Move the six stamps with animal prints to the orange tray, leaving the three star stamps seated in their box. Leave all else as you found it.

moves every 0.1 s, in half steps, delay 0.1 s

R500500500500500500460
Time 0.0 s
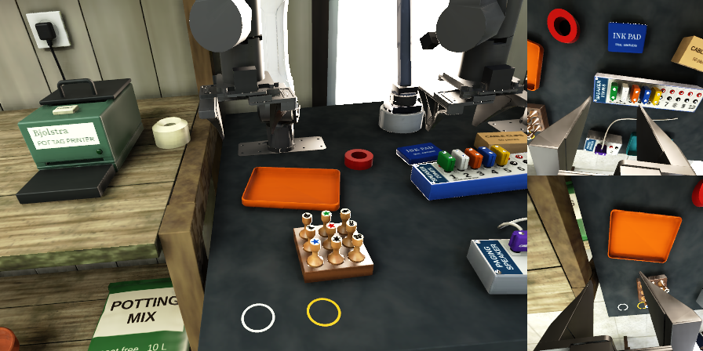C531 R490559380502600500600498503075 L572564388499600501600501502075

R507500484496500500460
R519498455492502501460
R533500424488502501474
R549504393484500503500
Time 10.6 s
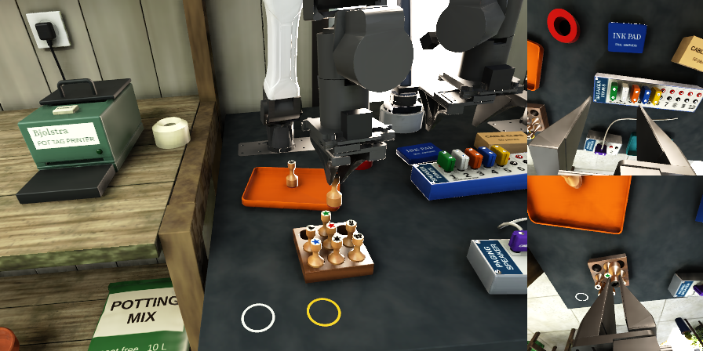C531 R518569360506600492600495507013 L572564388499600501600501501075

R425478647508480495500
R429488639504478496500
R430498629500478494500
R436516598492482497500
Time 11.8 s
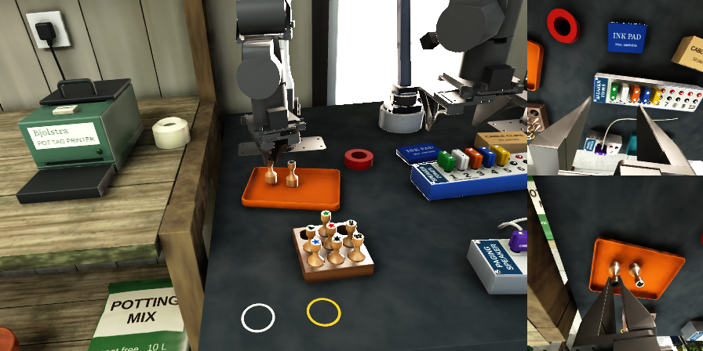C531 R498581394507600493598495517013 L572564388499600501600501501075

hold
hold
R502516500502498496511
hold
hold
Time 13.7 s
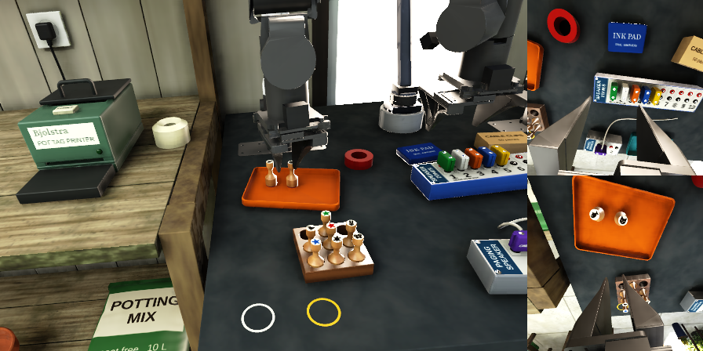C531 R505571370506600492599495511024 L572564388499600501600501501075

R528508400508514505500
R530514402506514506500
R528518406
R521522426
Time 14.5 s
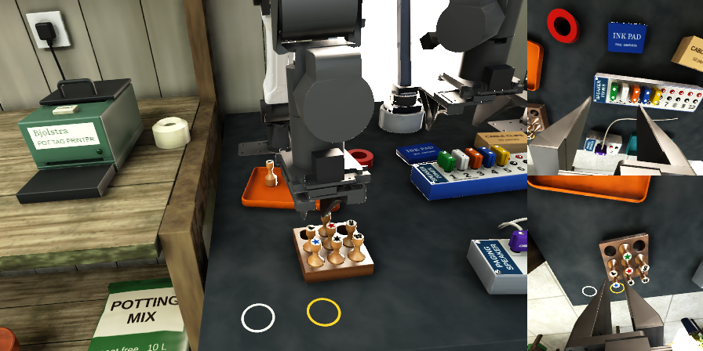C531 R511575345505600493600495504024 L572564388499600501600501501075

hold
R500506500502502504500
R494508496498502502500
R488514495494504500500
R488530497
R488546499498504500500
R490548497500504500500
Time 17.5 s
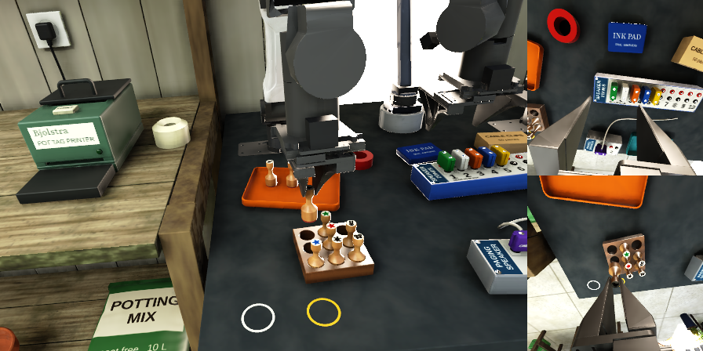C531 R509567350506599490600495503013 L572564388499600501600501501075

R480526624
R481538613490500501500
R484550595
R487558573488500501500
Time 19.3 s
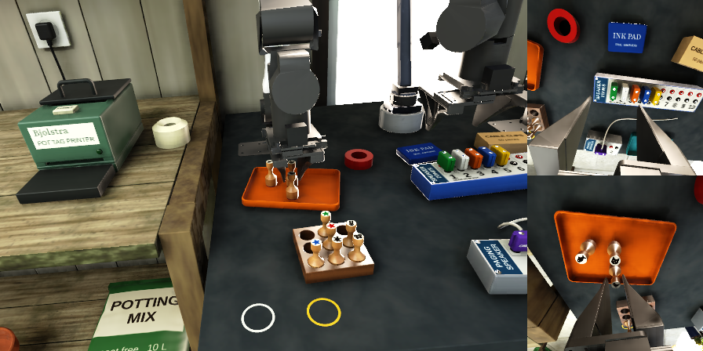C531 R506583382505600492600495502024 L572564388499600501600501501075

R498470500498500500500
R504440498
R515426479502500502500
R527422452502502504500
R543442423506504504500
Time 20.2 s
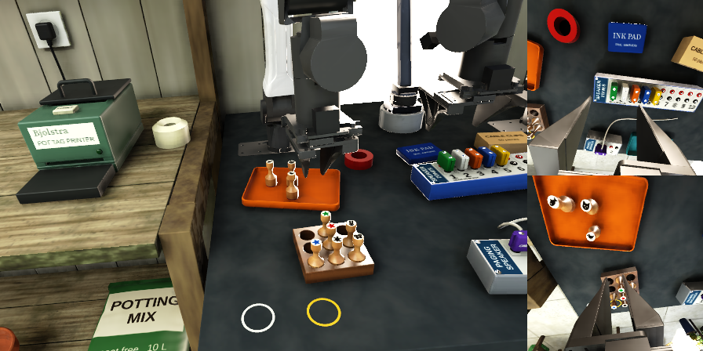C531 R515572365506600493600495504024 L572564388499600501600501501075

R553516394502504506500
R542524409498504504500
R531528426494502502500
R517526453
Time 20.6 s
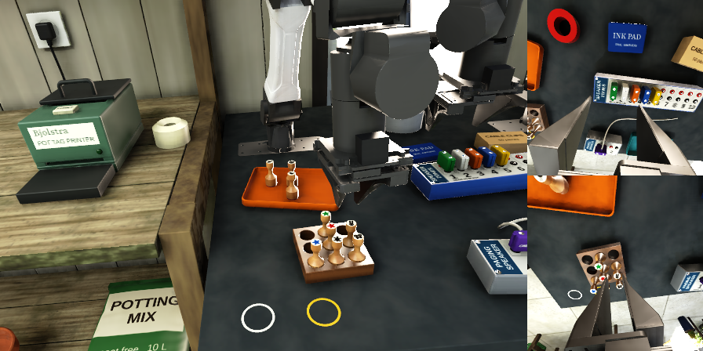C531 R524574348506599492600494504024 L572564388499600501600501501075

hold
R506510476
hold
R505506482
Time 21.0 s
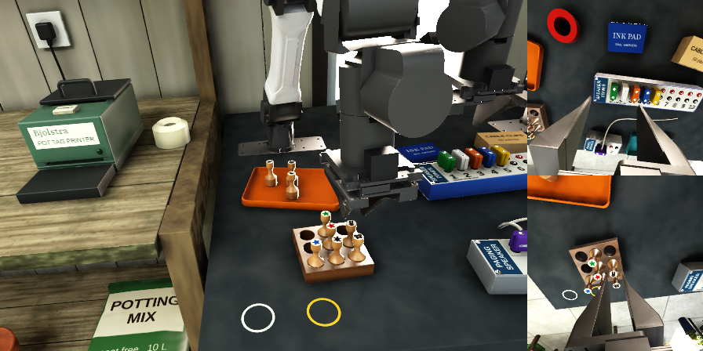C531 R525576346506600492600494504024 L572564388499600501600501501075

R503510490494498502500
R500516496496494500500
R498536502500492500500
R496554506506492502500
R498556506
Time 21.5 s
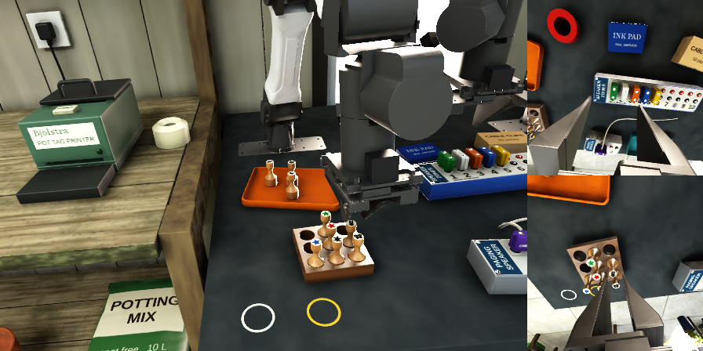C531 R525577346506599492600494505024 L572564388499600501600501501075

R500550498
R500546496
R498540500
hold
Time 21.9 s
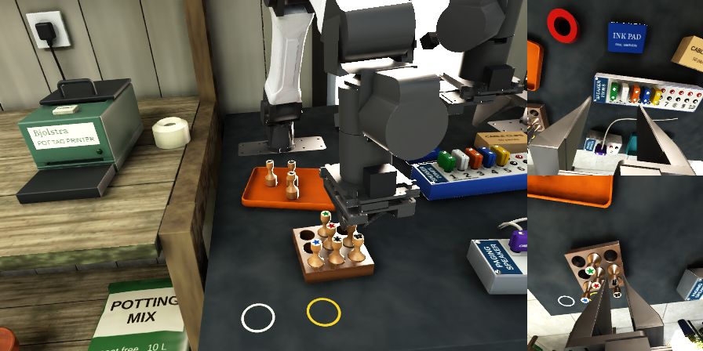C531 R524581346506600493600494506024 L572564388499600501600501501075

hold
hold
hold
R500522502504496502476
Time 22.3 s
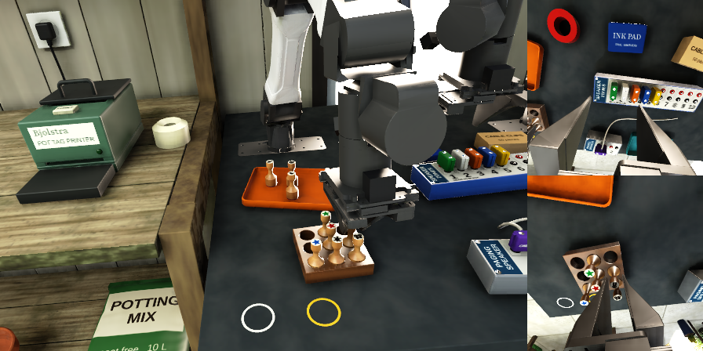C531 R524582346506600492600494506024 L572564388499600501600501501075

hold
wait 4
R500488502500498500500
R500454502498500500500
R500424504
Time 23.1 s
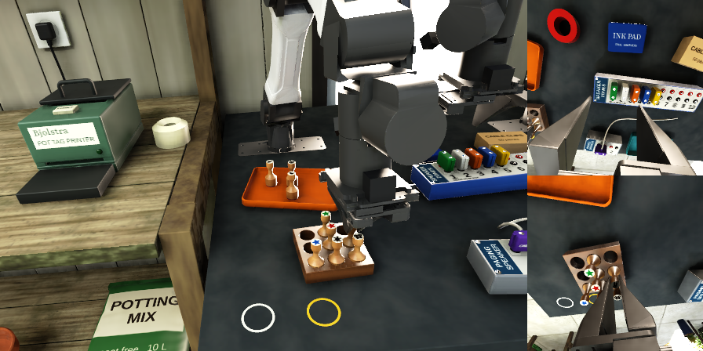C531 R524582346506600492600494506013 L572564388499600501600501501075

R500400506
R501388516496498498500
R500396538
R496422568494496498500
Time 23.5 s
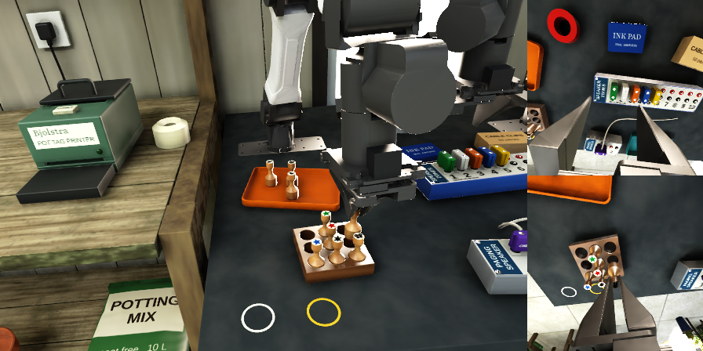C531 R524573345506599491600494506013 L572564388499600501600501501075

R494454593492496499500
R490484621492496499500
R487510639
R485528635494494498500
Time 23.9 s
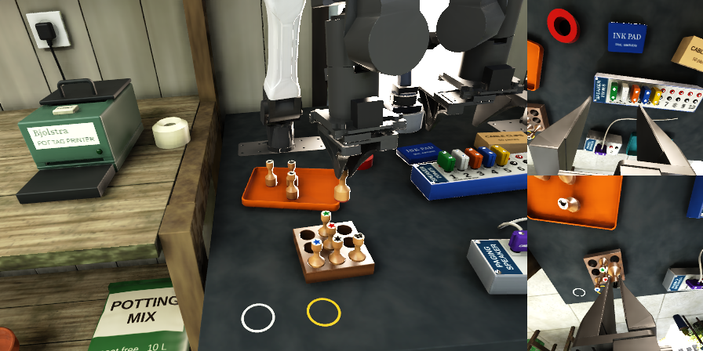C531 R522567359507599491600494507013 L572564388499600501600501501075

R484536625
R489544607
R494552589488496497500
R498560560490496499500
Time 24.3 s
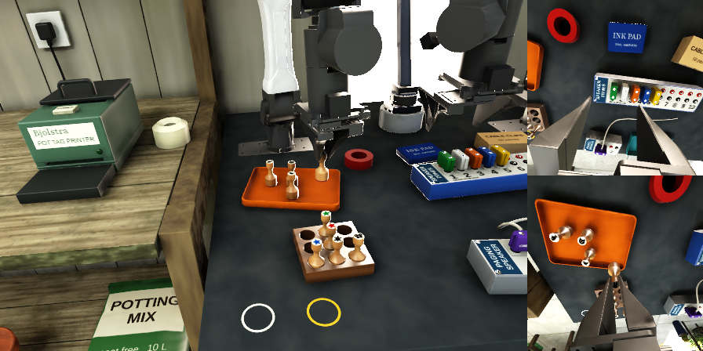C531 R519573381507599492599494509013 L572564388499600501600501501075

R502562536492496499500
R503554518494498498500
R503540508496500498500
R504522502494500498500
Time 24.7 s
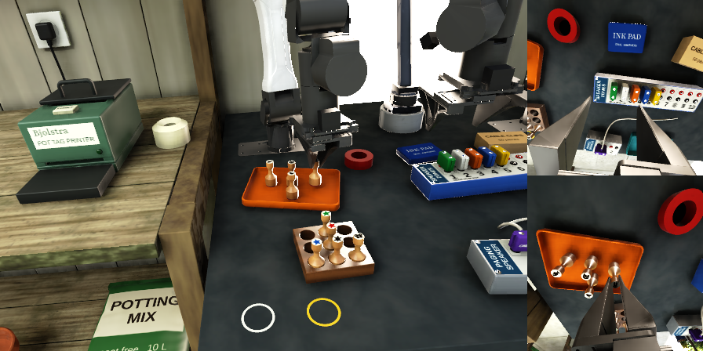C531 R518582390506600494599494510013 L572564388499600501600501501075

hold
hold
R506506496494500498511
hold
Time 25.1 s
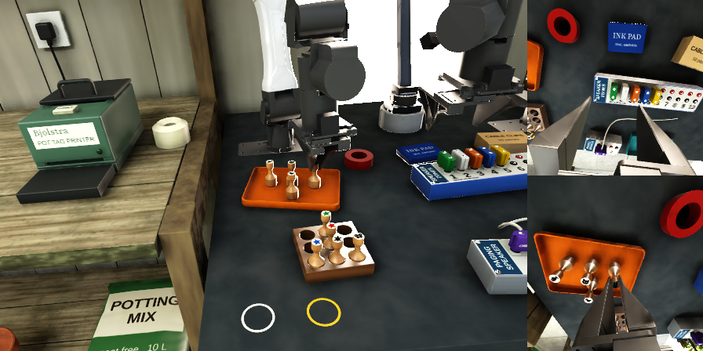C531 R518583390506600493599494510017 L572564388499600501600501501075

hold
R504504498
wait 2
R504470502
R504438498500500500500
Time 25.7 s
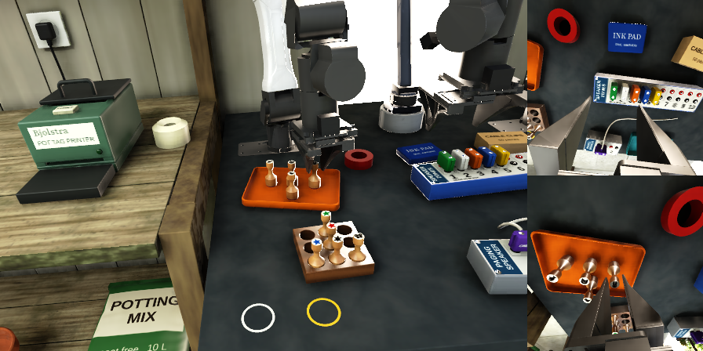C531 R518583390507599492599494510024 L572564388499600501600501501075

R498424476502500500500
R495422446502500500500
R491442414506502502500
R485472397
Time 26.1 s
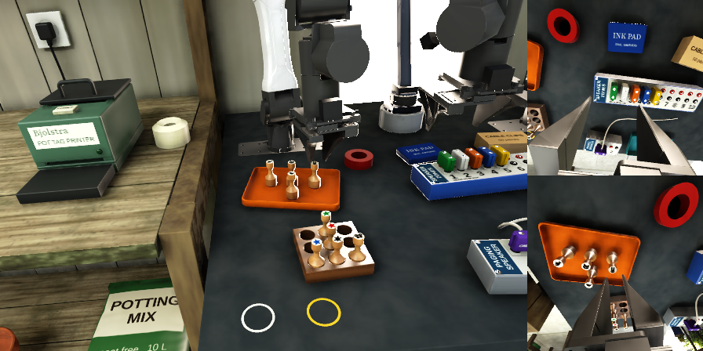C531 R518575386507599490599494510024 L572564388499600501600501501075

R486492383516500503500
R490500370512500501500
R491504364510500501500
R491510364508502499500
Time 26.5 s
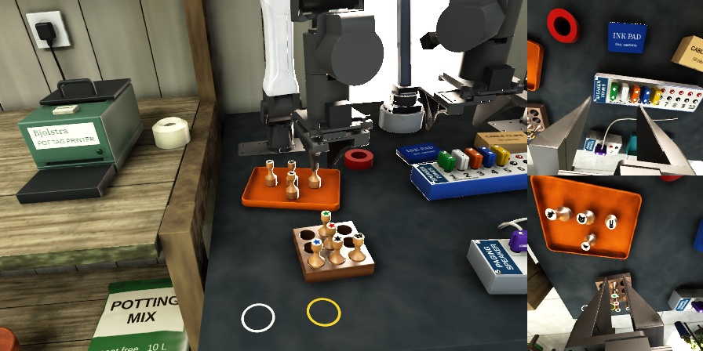C531 R517571368506600494600495507024 L572564388499600501600501501075

R490516372
R491522388506502500500
R491524414506500500500
R492526442506500500500
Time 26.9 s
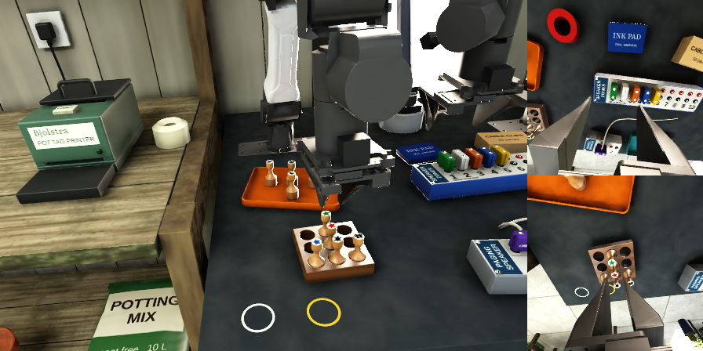C531 R517573346505600493600495505024 L572564388499600501600501501075

R492520470506498500500
hold
hold
R494506500
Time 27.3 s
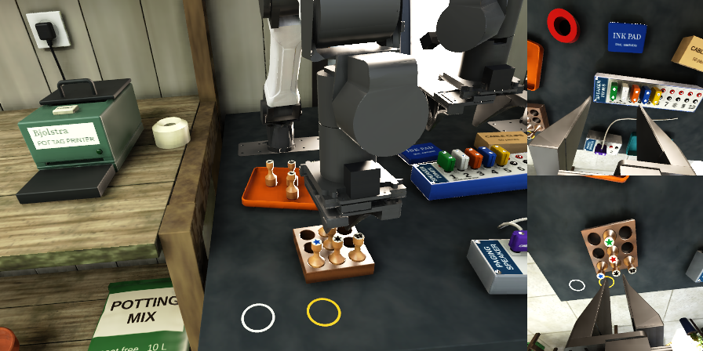C531 R517575338505600493600495505024 L572564388499600501600501501075

R496508498
R504510498498498498500
R512514495494496498500
R514524495
R514536497496496500500
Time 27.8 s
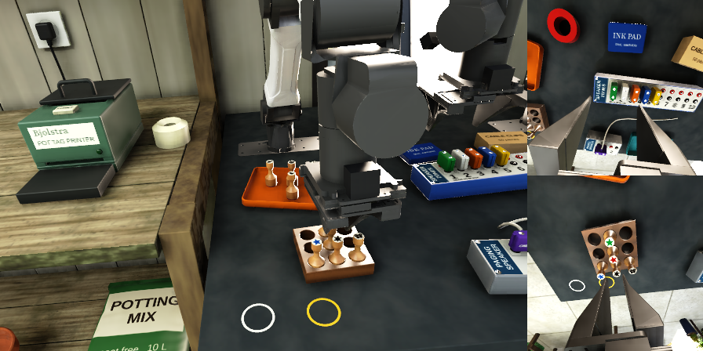C531 R517576338505600493600495506024 L572564388499600501600501501075

R510542495498498500500
R512544493498498500500
R510542495500498500500
R508540499502498500500
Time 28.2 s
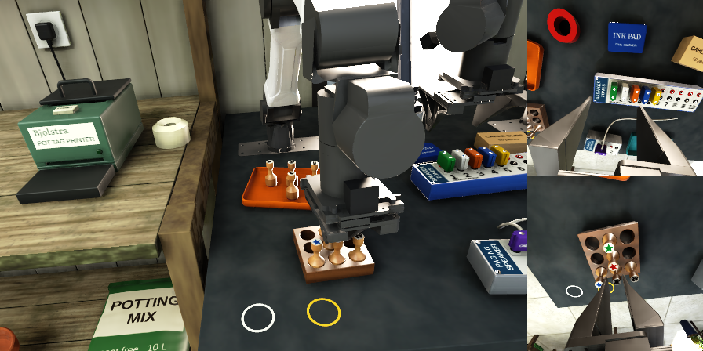C531 R518580339505600493600495506024 L572564388499600501600501501075

hold
R508530501504498500500
hold
hold
R508526501504498500477
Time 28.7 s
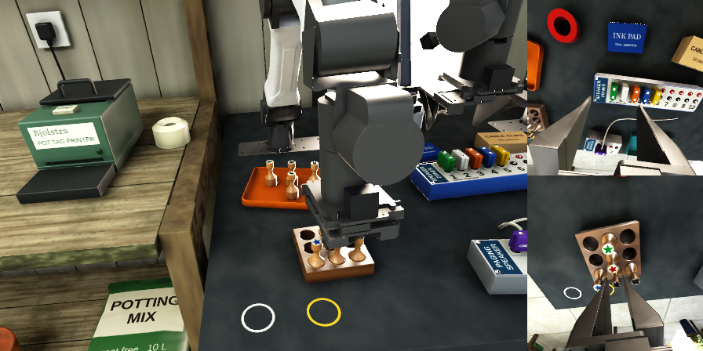C531 R518582339505600492600495506024 L572564388499600501600501501075

hold
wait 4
R506488502500498500500
R506454500498498500500
R506426502
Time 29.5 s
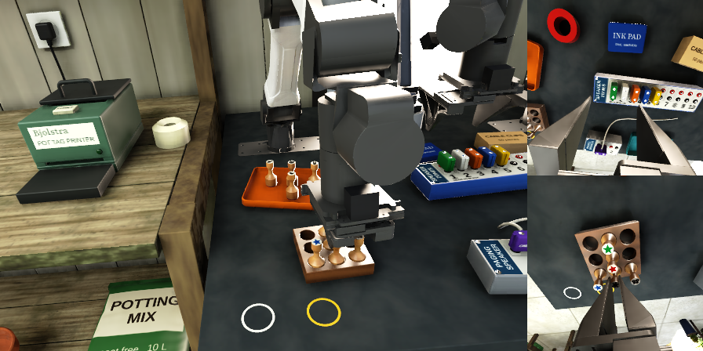C531 R518582338505600492600495506013 L572564388499600501600501501075

R504400502
R497386512500498500500
R486388529504500500500
R473412546500502500500
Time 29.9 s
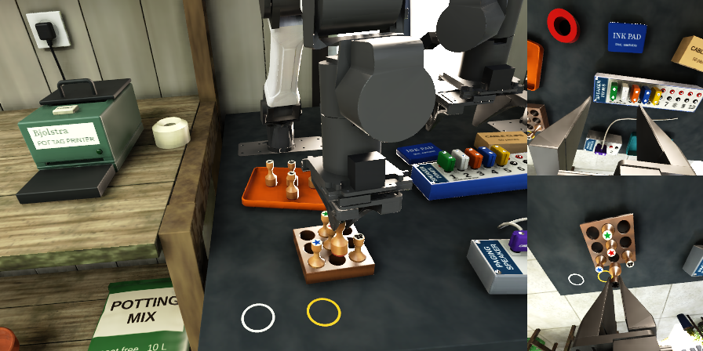C531 R518571336506599489600495506013 L572564388499600501600501501075

R462440559494504498500
R449464585490504497500
R439486610490506497500
R434506622488506497500
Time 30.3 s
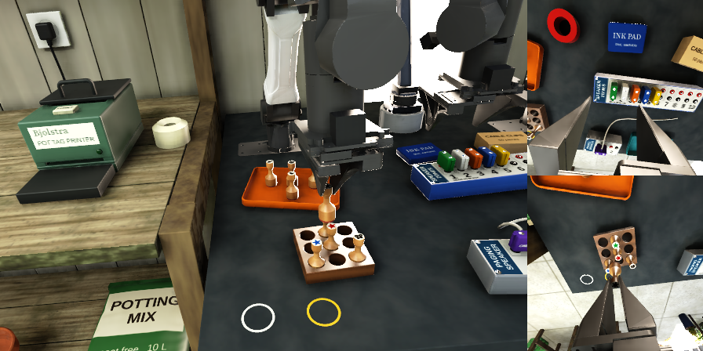C531 R513564346505599490600495503013 L572564388499600501600501501075

R436520626490506497500
R440532620488506497500
R443542612488506497500
R450554593488506497500
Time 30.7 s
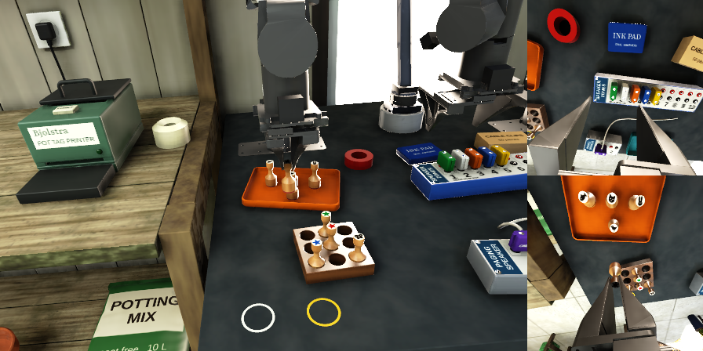C531 R503568368504599491600495497013 L572564388499600501600501501075

R459562575488504497500
R473566548490502497500
R484564525492500497500
R493550508492500497500
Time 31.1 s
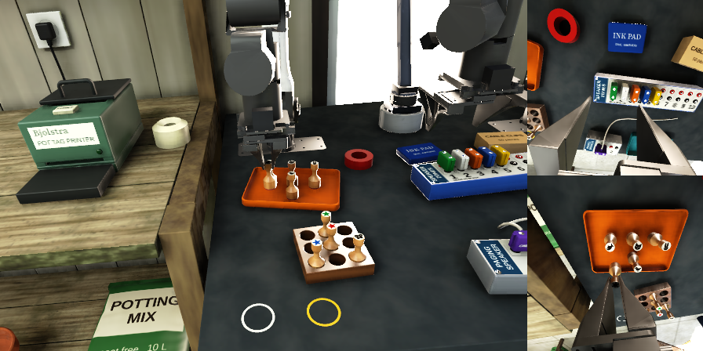C531 R497577383504600492600495492013 L572564388499600501600501501075

R498534502492498497500
hold
R502508496
R502506494494498496500
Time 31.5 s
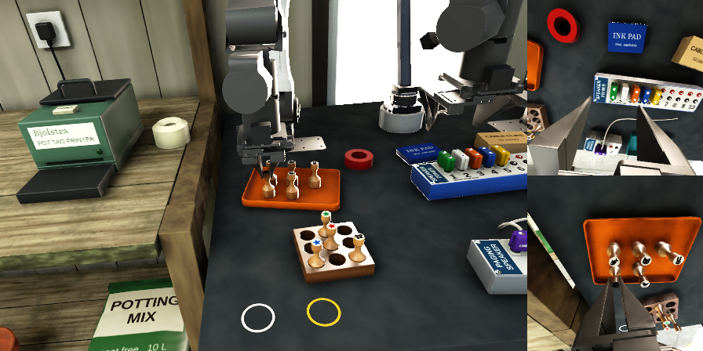C531 R496582385504600492600495491013 L572564388499600501600501501075

hold
hold
R502506494494498496511
hold
hold
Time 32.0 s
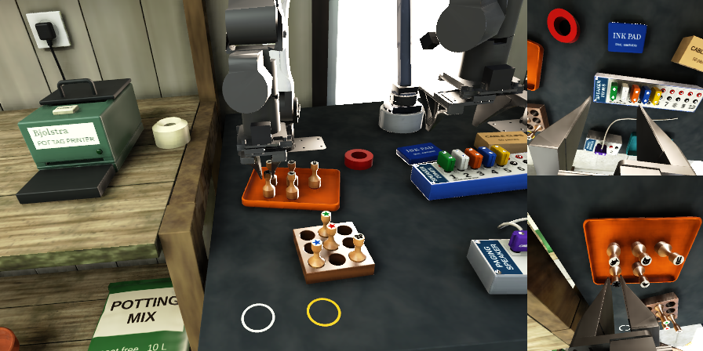C531 R496582384504600491600495492024 L572564388499600501600501501075

hold
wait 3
R508468497498500498500
R514438493
R522424475502500500500
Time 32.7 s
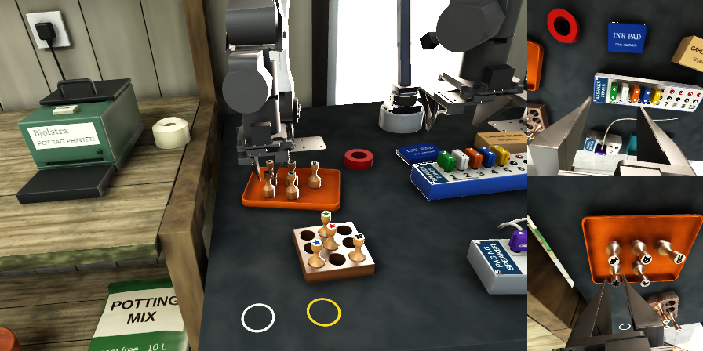C531 R496582384504599491600495492024 L572564388499600501600501501075

R533422446502500502500
R555442424506498504500
R573472413514496503500
R580494405518496503500
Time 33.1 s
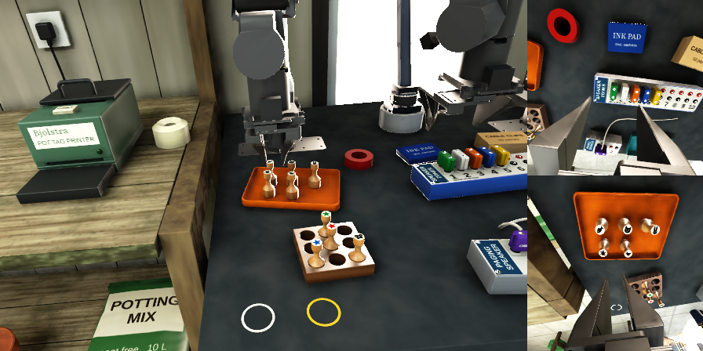C531 R501571375505599488600495495024 L572564388499600501600501501075

R584504396514494503500
R581506389510494505500
R579510387508494505500
R575516389506494506500
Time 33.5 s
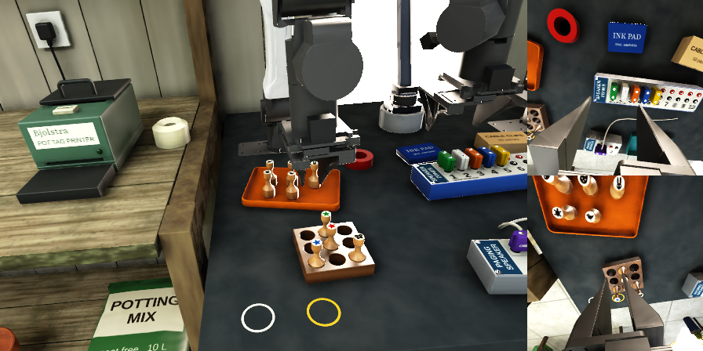C531 R514571358506600493600495502024 L572564388499600501600501501075

R566524400504494506500
R549530427
R533530454506498506500
R519524479
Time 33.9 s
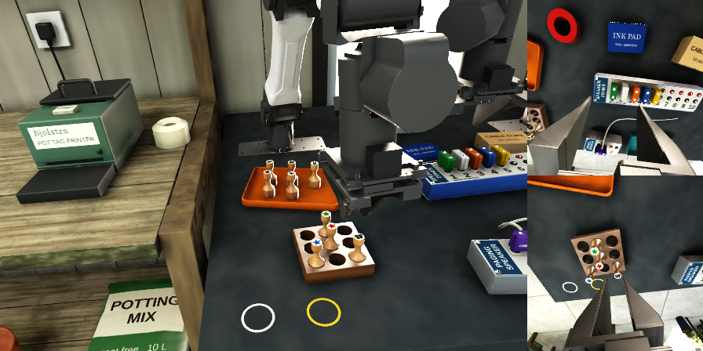C531 R524574341506599492600495506024 L572564388499600501600501501075

hold
R502510500
hold
R500508498502504504500
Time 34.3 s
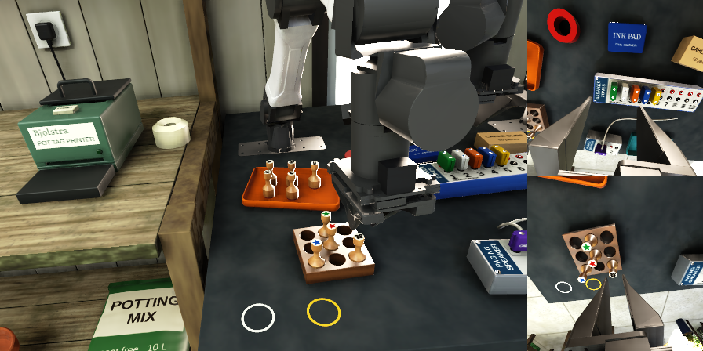C531 R526575339506600493600495507024 L572564388499600501600501501075

R494510494498504502500
R486514493494504498500
R484524493
R486536495496504498500
R488538493496504500500
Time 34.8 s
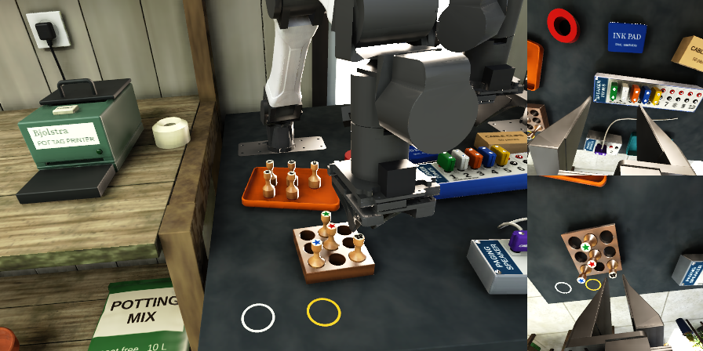C531 R525577339506600493600494506024 L572564388499600501600501502075

R491538489496502500500
R495536490498502500500
R496534494500502500500
R494530498502502500500
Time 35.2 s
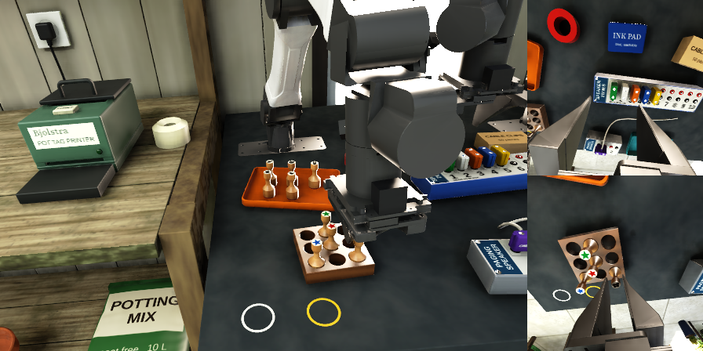C531 R524581340506600493600495505024 L572564388499600501600501501075

hold
R494524500
hold
R494522500504502502476
